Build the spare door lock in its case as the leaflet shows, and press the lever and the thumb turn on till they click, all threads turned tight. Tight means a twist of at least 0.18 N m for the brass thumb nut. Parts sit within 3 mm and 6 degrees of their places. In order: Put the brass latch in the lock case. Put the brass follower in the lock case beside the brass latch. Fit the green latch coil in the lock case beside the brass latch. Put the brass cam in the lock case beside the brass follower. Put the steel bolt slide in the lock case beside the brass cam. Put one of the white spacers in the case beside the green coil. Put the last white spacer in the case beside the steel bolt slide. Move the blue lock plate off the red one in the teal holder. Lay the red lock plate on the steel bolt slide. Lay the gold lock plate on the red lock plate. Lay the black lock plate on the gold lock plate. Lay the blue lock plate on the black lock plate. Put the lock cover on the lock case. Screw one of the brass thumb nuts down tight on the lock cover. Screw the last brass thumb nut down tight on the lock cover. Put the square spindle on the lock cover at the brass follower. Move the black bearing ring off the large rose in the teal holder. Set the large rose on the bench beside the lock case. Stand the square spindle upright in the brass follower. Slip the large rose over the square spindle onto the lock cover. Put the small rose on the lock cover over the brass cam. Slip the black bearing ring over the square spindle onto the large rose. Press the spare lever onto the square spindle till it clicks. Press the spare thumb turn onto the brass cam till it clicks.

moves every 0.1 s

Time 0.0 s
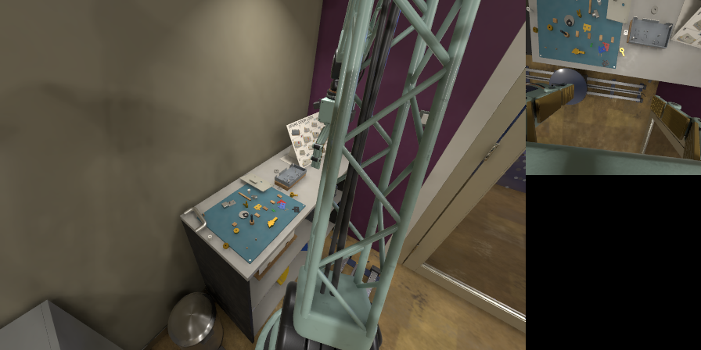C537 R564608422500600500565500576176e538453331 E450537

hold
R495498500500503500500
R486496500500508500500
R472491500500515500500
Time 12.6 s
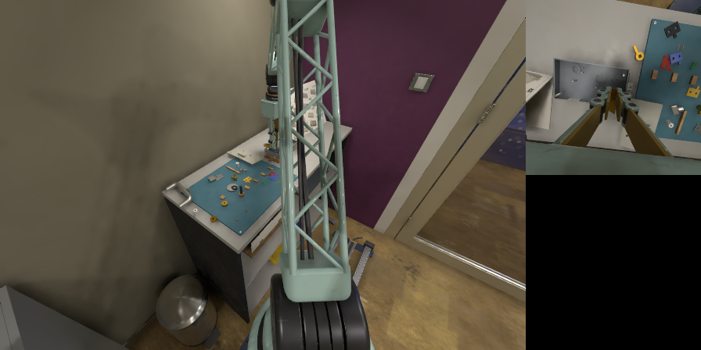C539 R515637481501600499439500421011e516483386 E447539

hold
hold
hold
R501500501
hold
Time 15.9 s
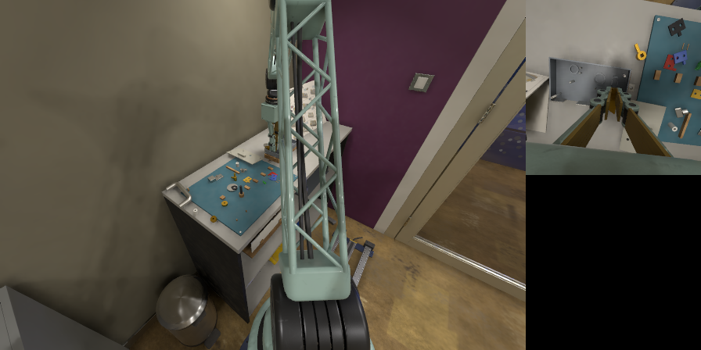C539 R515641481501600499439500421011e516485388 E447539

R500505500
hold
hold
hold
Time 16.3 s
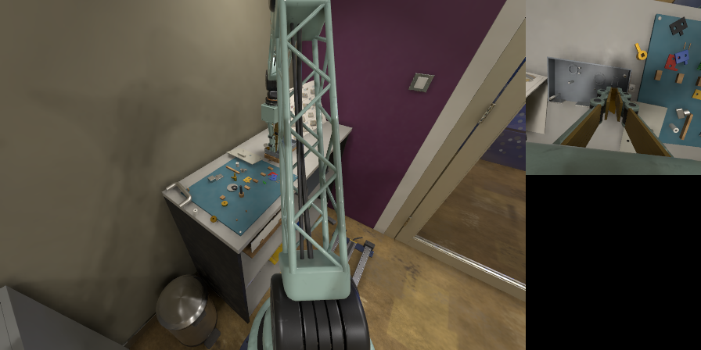C539 R515642481501600499439500421011e516485388 E447539

R500500500500500500515
R500499500
R500491500
R501482499
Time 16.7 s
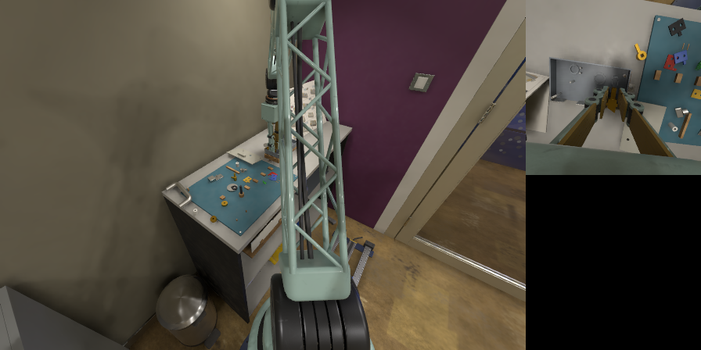C539 R515639481501600499439500421026e516485388 E447539

R503475495
R507475488500499501500
R516478473500498501500
R525485457500497500500
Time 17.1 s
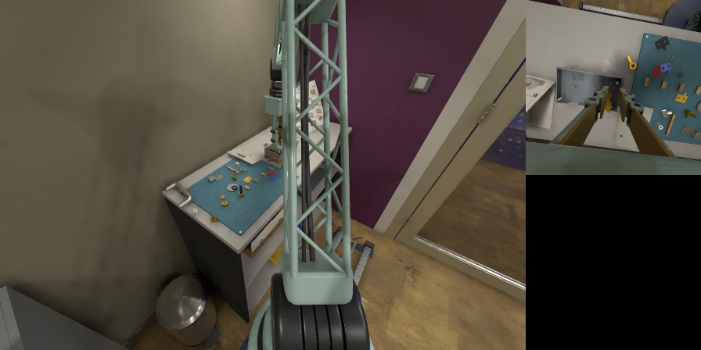C539 R520629472501600500440500420026e519477379 E447539

R530496448500496500500
R531506447500496501500
R526516456499497501500
R518522468498498500500
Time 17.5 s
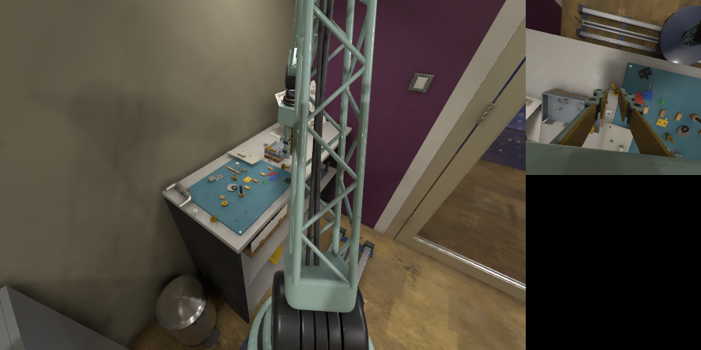C539 R532633452499600502445501417026e525467365 E447539

R509524484498498499500
R503519494
R500512499
R500507500
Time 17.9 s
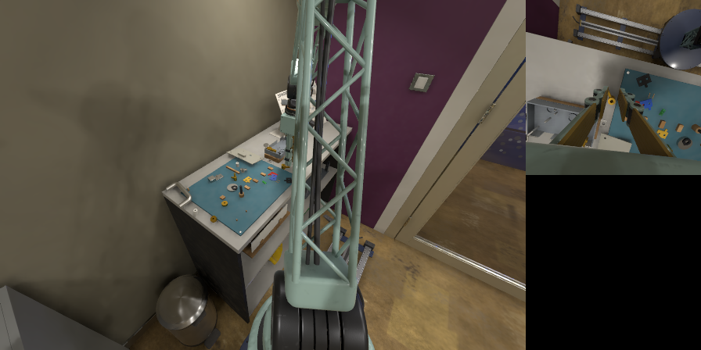C539 R533640449499600501446500416026e527469368 E447539

hold
hold
hold
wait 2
R494502504500500500506
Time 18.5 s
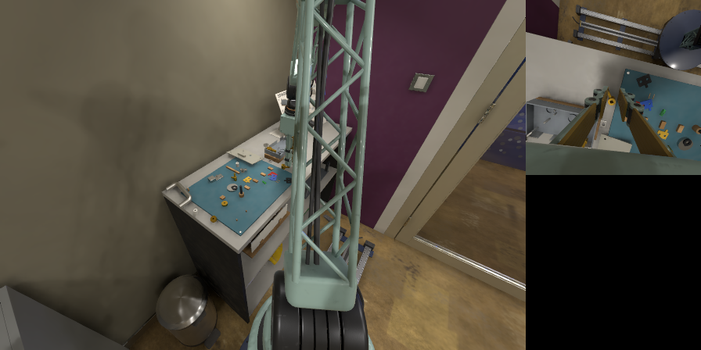C539 R533640449500600501446500416026e527469368 E447539

R488504508
R486506509
R488506507
R492509505
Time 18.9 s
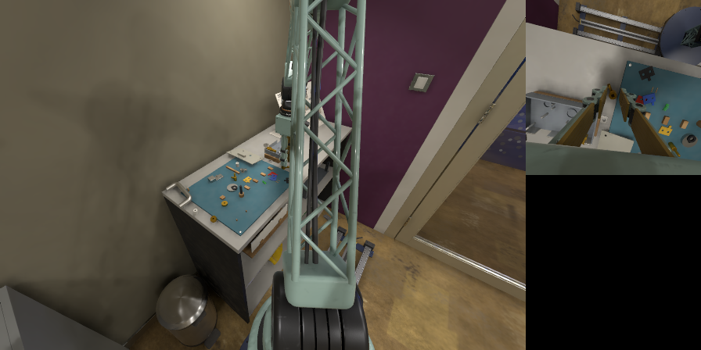C539 R528643452500600500446500416032e524472372 E447539

R497512502
R500511501
R500507500
R500504500
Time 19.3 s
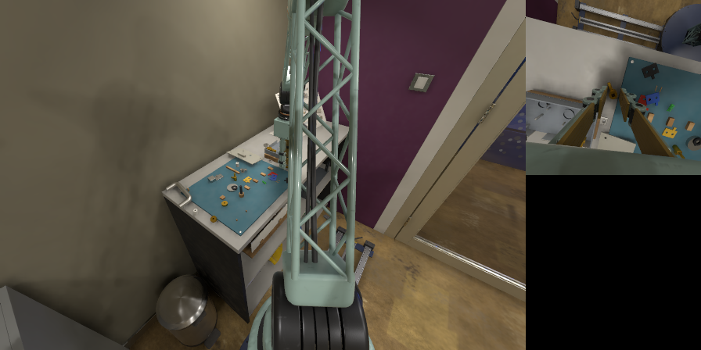C539 R527647453500600500446500416032e524474375 E447539

R500503500
hold
hold
hold
R500500500500499500483
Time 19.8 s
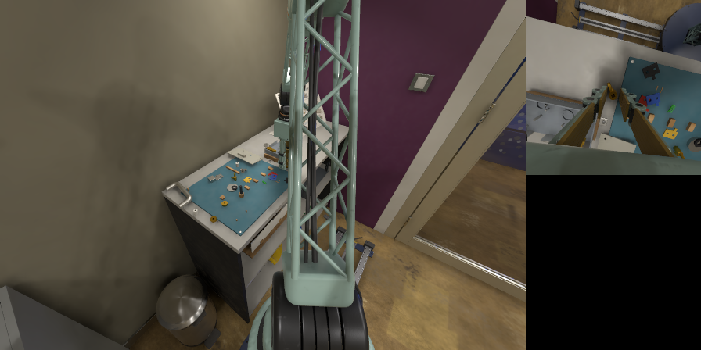C539 R527648453500600500446500416032e524474375 E447539

hold
R501499500
hold
R500500500
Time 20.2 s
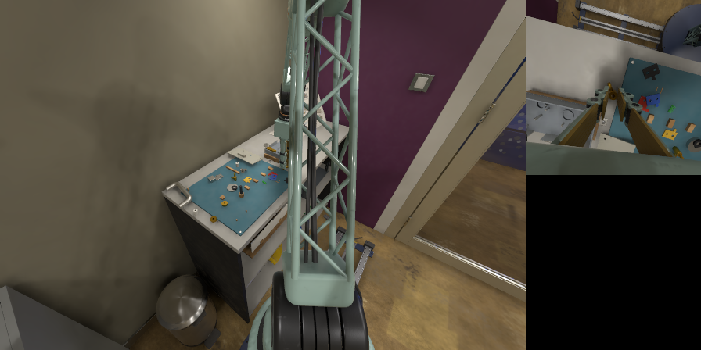C539 R527647453500600500447500415021e524474375 E447539

R499500500500500500491
R500500500
hold
hold
hold
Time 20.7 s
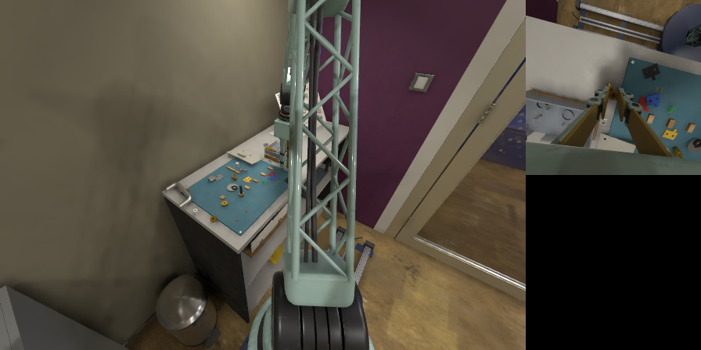C539 R527648453500600500447500415020e524474375 E447539

R500491500
R500483500500498500500
R500478501500487500500
R500479503500476500500
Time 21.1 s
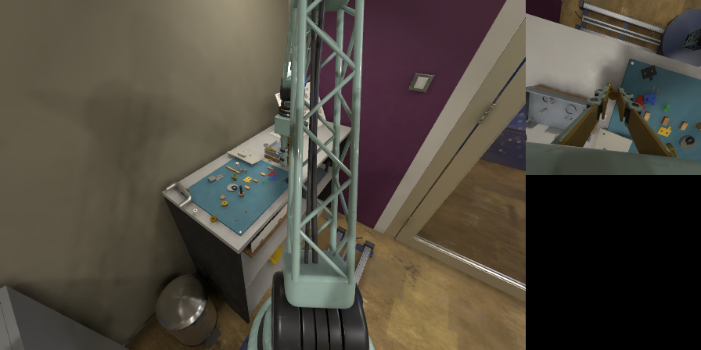C539 R527642453500600501454501411020e524471371 E447539

R500478505499470500500
R500479508500467500500
R500480511500466500500
R500482513500467500500
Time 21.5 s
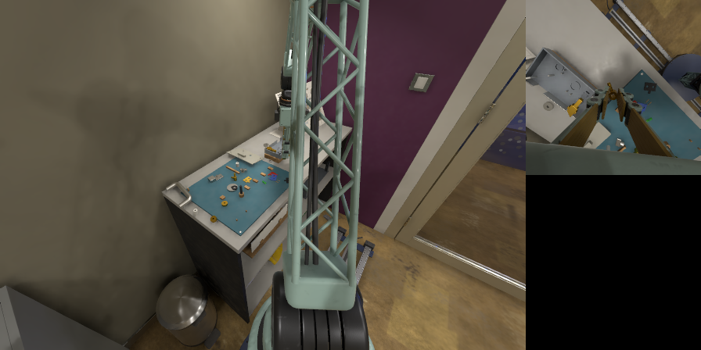C539 R527632456499600500501500400020e524469368 E447539

R499485516500466500500
R499487517500466500500
R500489518500466500500
R500491519501466500500
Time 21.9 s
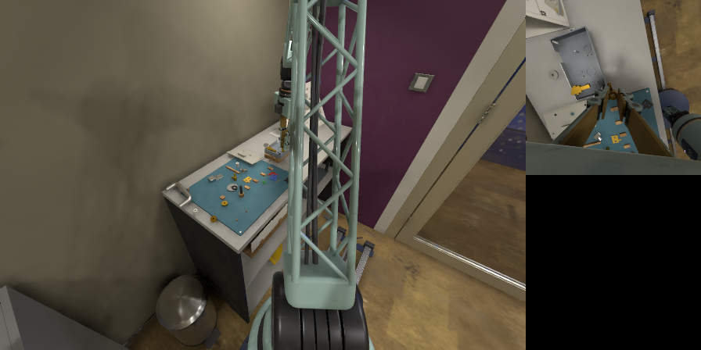C539 R527626464499600499551500414020e524470370 E447539

R499494520501467500500
R499496520501467500500
R500498521501466500500
R500500522501466500500
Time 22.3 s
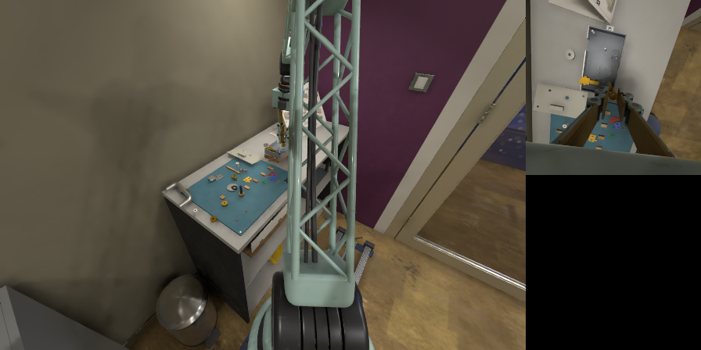C539 R527624471499600499583500444020e523474375 E447539

R499504522501466500500
R499507521501466500500
R499511519502466500500
R499515517502467500500
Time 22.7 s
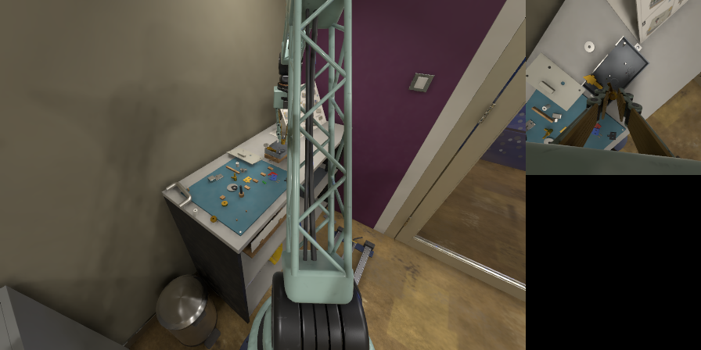C539 R527627481499600499600501500020e523480382 E447539

R500517512502471500500
R500517507501476500500
R500513502501485500500
R500510500501493500500
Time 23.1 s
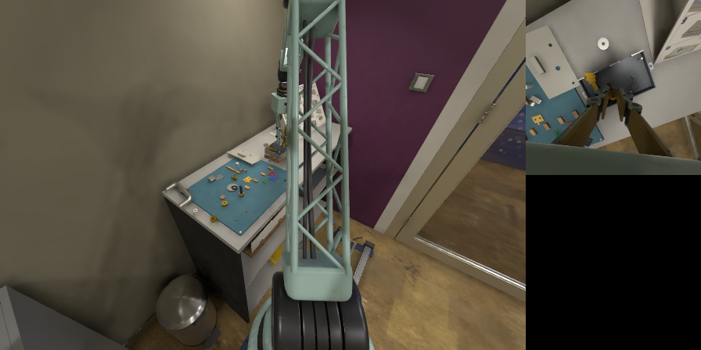C539 R527634485500600500594501535020e523484387 E447539

R500507499
R500505500
R500502500
hold
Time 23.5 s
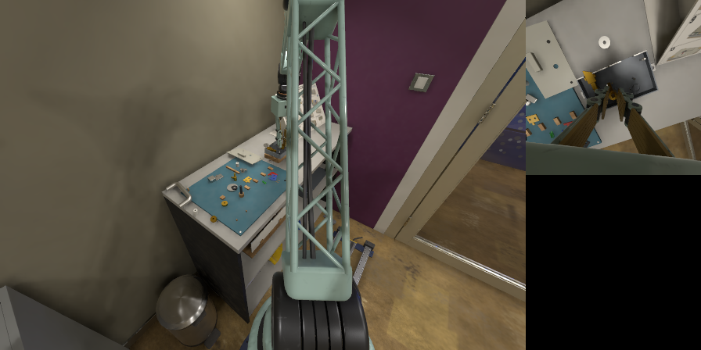C539 R527636485500600500593500537020e523485388 E447539

hold
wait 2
R500501500500499500500
R500503500500498500500
R500504500500498500500
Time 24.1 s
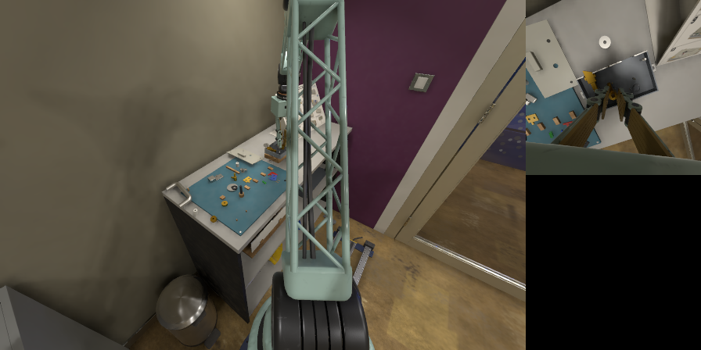C539 R527637485499600500592500539020e524485388 E447539

R500505500
R500505500
R500505500
R500505500
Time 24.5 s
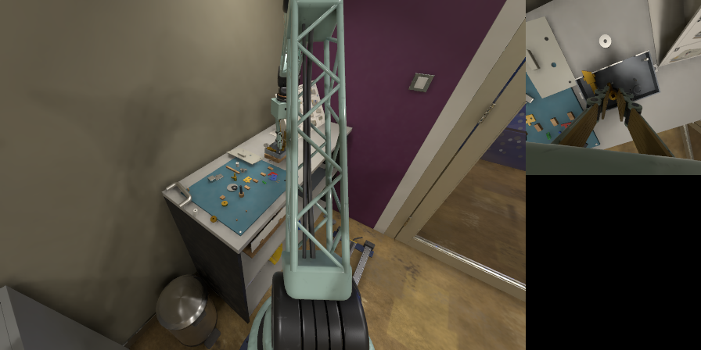C539 R527639485499600500592500539020e524486389 E447539

hold
hold
hold
R500500500500500500517
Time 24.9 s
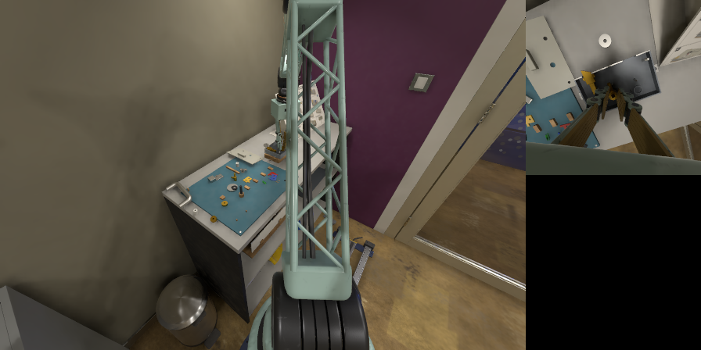C539 R527640485499600500592500539020e524486389 E447539

R500499500
R500492500
R499484497501499500500
R496478487502498501500
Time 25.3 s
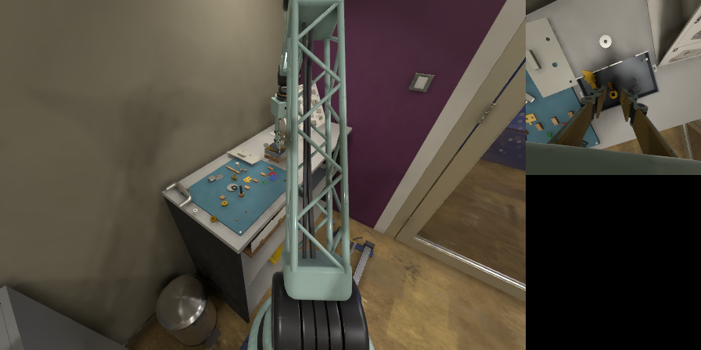C539 R527637484499600501592500540037e523484387 E447539

R492477474504496502500
R487481458506494503500
R483485445507492504500
R481490440507492505500
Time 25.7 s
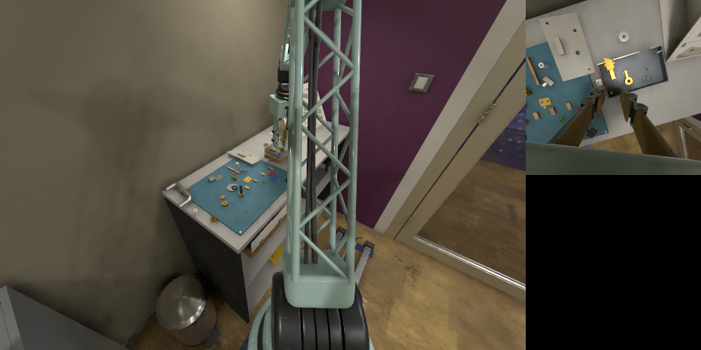C539 R521629468495599510588499548037e522469368 E447539

R479494438506492505500
R478499438505491505500
R478503440505491506500
R481507447504492506500
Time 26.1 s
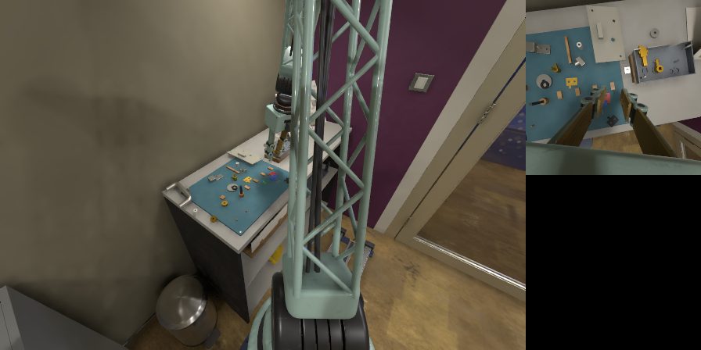C539 R512628441487597521581498558037e521456346 E447539

R482509453503493505500
R482512461502494505500
R484515470501495504500
R487519480500495504500
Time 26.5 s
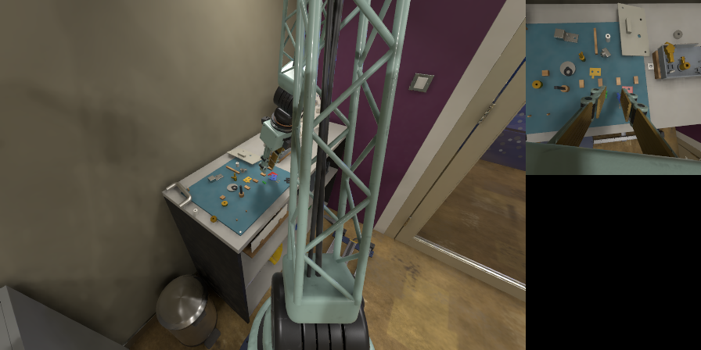C539 R504632424480594526576498565037e520453338 E447539

R491518491
R495516499499498502500
R497512502
R499507501
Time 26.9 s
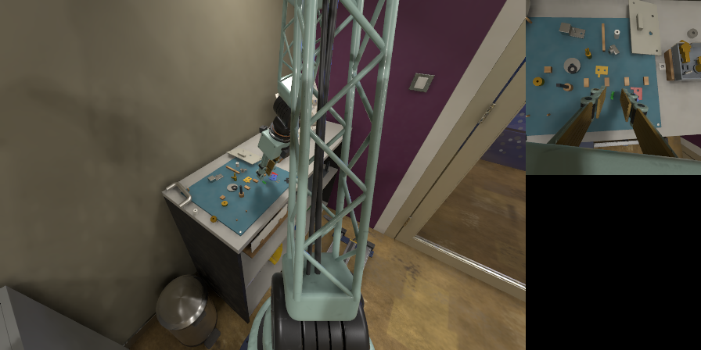C539 R502639422477594526574500567037e520456344 E447539

R499502500
hold
hold
hold
hold
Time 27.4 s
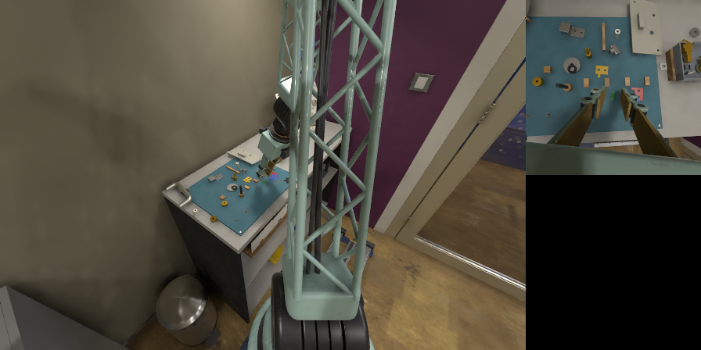C539 R501640422477594525574500567037e520456345 E447539

R498506502500502500482
R497512504500503500500
R496516505500502500500
R496514504500501500500
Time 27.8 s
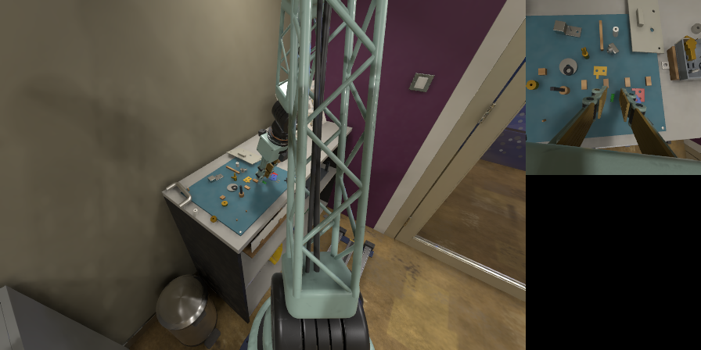C539 R500644423478594526576500565026e519458350 E447539

R497510504501501500500
R498505502
R499503500
hold
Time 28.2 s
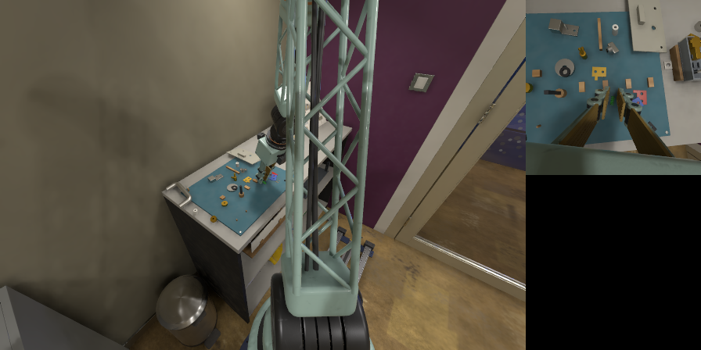C539 R499647424478594526576500564020e519460354 E447539

R500501501
hold
R500500500
hold
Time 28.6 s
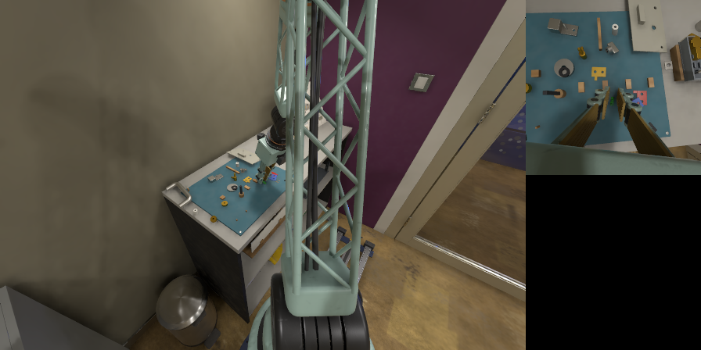C539 R499648424478594527576500564019e518460354 E447539

hold
hold
R500500500500500500489
hold
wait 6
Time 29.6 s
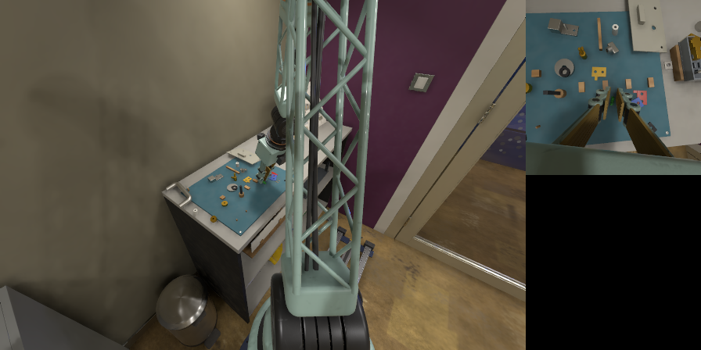C539 R499648424478594527576500564009e518460354 E447539

hold
R500501500500500500497
hold
hold
hold
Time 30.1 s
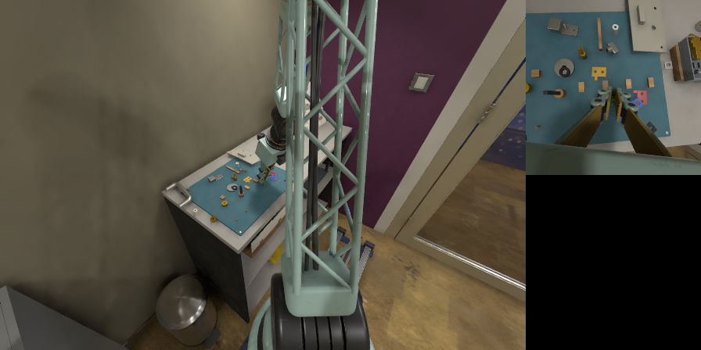C539 R499648424478594527577500564008e518460354 E447539

hold
R501492500
R501483502
R503477510500499500500
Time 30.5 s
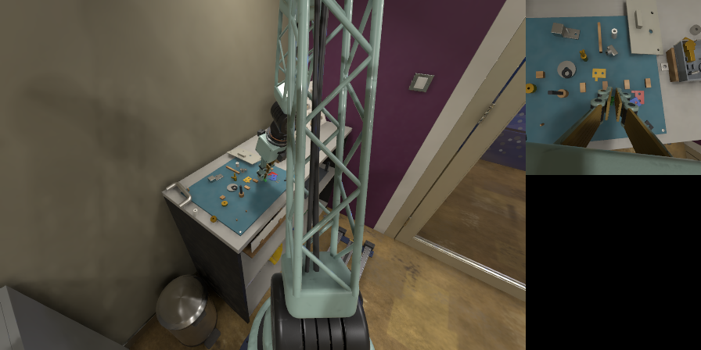C539 R500643425478594527576500565008e519459351 E447539

R505478519500498500500
R510479529500497500500
R515479544500497500500
R519482556500496500500
